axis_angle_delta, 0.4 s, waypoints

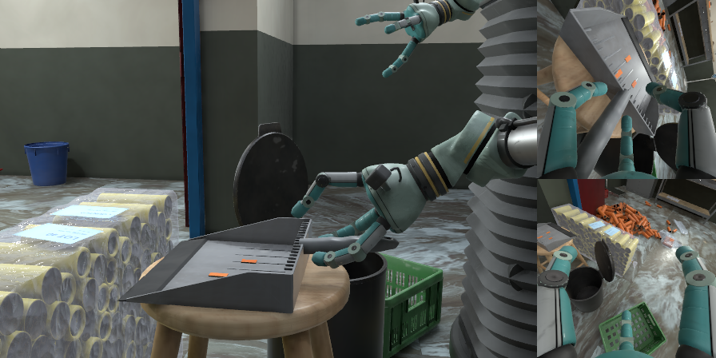R 408 -401 795, 84 35 -42, 25 -93 -27, 142, tips 0 -82 147, 71 41 147, -71 41 147. L 500 229 507, 86 1 -52, 52 0 86, 63, tips 0 40 147, 34 -20 146, -34 -20 146. Camera 447 928 722, 17 -97 -19, -99 -17 0

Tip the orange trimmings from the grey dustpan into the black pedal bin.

right position: 0.0 0.0 0.0; rotation: -0.62 -0.79 0.03 0.1
left position: 0.0 0.0 0.0; gripper: 3.7; thumb: 0.0 -1.9 0.0; index: -1.1 0.6 0.2; middle: 1.1 0.6 0.2
